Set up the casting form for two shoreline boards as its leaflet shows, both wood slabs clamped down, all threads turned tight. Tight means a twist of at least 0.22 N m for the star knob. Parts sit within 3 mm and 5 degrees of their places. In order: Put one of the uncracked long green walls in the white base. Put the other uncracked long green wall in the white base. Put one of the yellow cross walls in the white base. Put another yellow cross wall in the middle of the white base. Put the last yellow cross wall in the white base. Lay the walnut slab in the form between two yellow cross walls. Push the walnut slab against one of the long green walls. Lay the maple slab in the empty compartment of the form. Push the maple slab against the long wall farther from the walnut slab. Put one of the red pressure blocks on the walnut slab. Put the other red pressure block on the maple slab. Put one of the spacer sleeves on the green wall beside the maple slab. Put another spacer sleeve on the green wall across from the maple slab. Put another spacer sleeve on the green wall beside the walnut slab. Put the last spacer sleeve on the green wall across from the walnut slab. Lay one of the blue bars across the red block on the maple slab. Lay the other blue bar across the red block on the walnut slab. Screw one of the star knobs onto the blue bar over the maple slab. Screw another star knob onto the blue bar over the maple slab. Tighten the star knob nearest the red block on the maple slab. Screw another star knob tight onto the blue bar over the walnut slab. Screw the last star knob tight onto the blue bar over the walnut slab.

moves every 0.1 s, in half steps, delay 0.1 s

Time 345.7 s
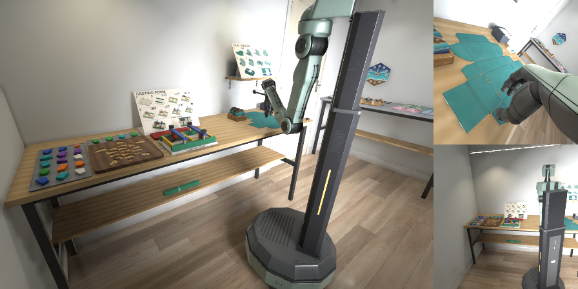C523 R605600632501600501556498583045t519524648i531588650m508588650r487549580e613590535

R599508548502522498500
R599508548502522498500
R597508548502522498500
R597508548502522498500
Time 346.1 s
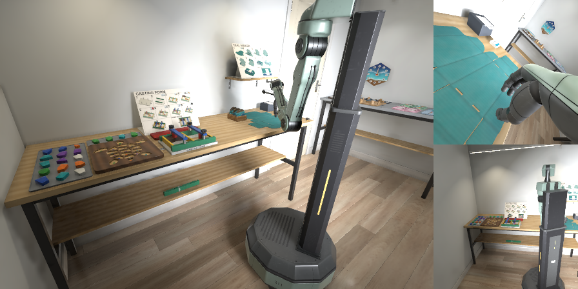C523 R629602644501600501571498571045t519524648i531588650m508588650r487549580e615589545

R597508548502522498500
R597508548502522498500
R599508548502522498500
R599508548502522498500
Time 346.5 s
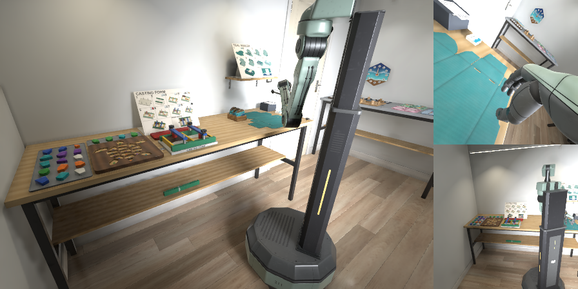C523 R651604654502600501581498558045t519524648i531588650m508588650r487549580e620586556

R597508550502524498500
R597508548502524498500
R597508548502522498500
R597508548502522500500
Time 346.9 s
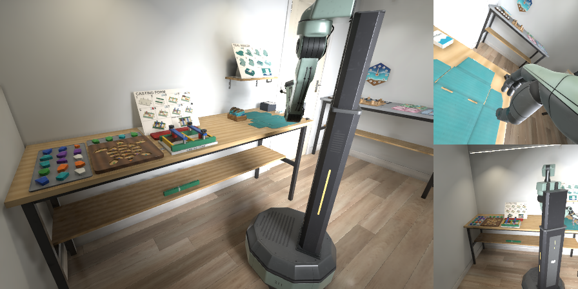C523 R672606665502600500590498543045t519524648i531588650m508588650r487549580e627580570

R597508548502522500500
R597510546502522498500
R590512544502520498500
R568516534502514498500
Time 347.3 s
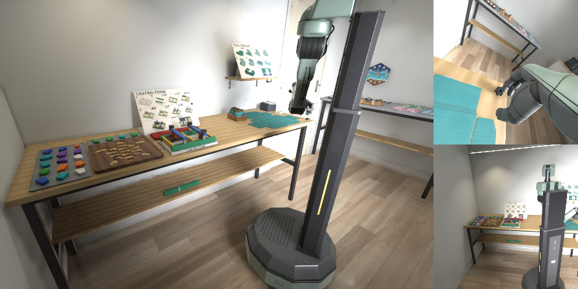C523 R691608674502600500596498529045t519524648i531588650m508588650r487549580e634573580

R543518522502510498500
R520512510
R507504505
hold
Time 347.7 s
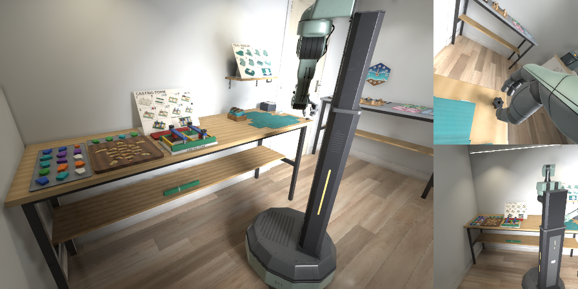C523 R699611678502600500597498523045t519524648i531588650m508588650r487549580e640567587

hold
R502500500
hold
R500500500
hold
R500502500t501501501i500497500m500498500
R500518498t501504501i500494500m500495500
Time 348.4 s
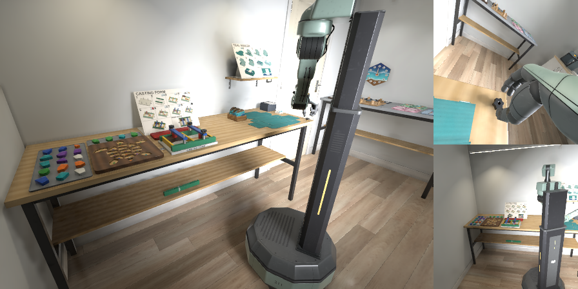C523 R700611678503600501597497523045t519524648i531588650m508588650r487549580e640567587

R500532498t500505500i500494500m500495500
R500532500t500506500i500493500m500495500
R500524500t500506500i500493500m500495500
R500518498t500505500i500493500m500495500
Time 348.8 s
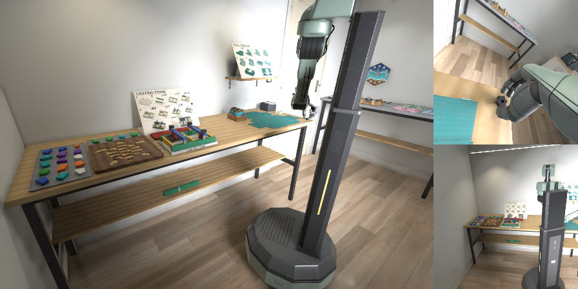C523 R700616678503600500597497523034t519529649i531581650m508583650r487549580e639567586

R500510498t500505500i500496500m500495500
Rt500500499i500499499m500495500
Rt501508498i499495498m500497499r500500499
R500504500t502520495i498489497m499493497r500500497
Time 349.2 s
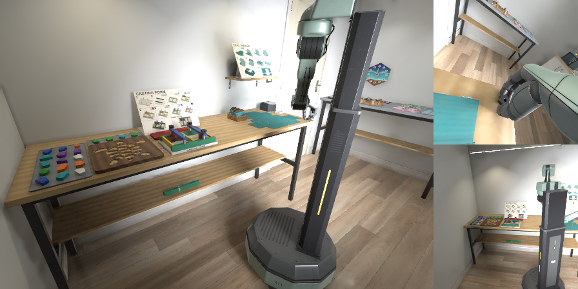C523 R700618678503600501597497523028t519530649i531577650m508578650r487549580e639567586

Rt502525493i498488497m499491496r500500496
Rt502525493i498488497
R500498500t502527491i498486495m500489495r500500497
R500480500t503529490i498485495m500487494r500500497
